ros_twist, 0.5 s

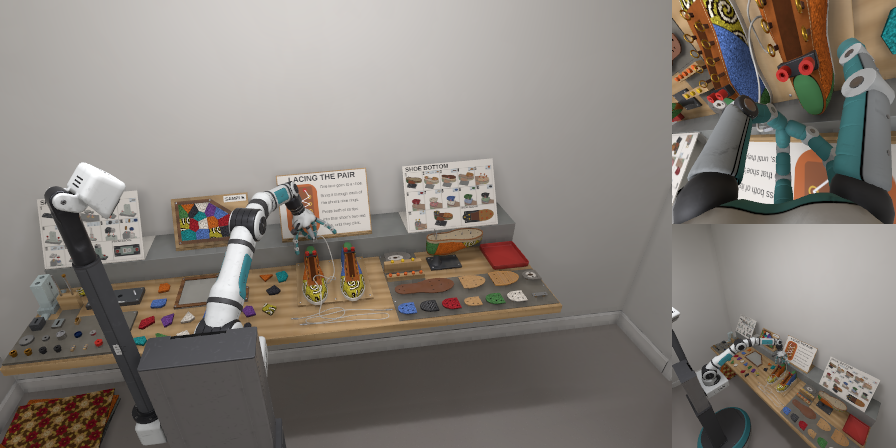R 722 -296 174, -2 -35 -94, 98 20 -9, 1, tips 0 -8 133, 89 -29 145, 7 6 132, -6 6 133, -89 -29 145. Base. Camera -833 -279 1203, 85 -6 -53, -10 -99 -5

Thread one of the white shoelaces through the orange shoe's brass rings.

twist: {linear: {x: 0.019, y: 0.054, z: -0.094}, angular: {x: 0.00, y: 0.03, z: 0.05}}
gripper: {position: 0.000}
thumb: {thumb_x: 0.000, thumb_y: 0.000, thumb_z: 0.000}
index: {index_x: 0.000, index_y: 0.000, index_z: 0.000}
middle: {middle_x: 0.000, middle_y: 0.000, middle_z: 0.000}
ring: {ring_x: 0.000, ring_y: 0.000, ring_z: 0.000}
little: {little_x: 0.000, little_y: 0.000, little_z: 0.000}
cmd_vel: {linear: {x: 0.000, y: 0.000}, angular: {z: 0.000}}
